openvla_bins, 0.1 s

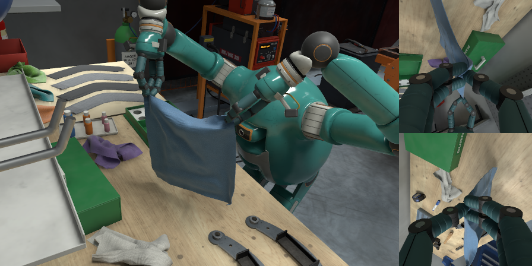R -134 -106 856, -8 99 10, 44 -6 90, 0, tips 0 -5 143, 12 6 144, -12 6 145. L 72 -34 759, -73 56 39, -44 6 -90, 0, tips 0 6 143, 12 -6 145, -12 -7 145. Base. Camera 654, 7 -86 -51

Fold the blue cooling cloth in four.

128 128 128 128 128 128 0 128 128 128 128 127 128 128 128 128 128 128 128 128 128 128 0 128 128 128 128 128 128 128 128 128 128 128 128
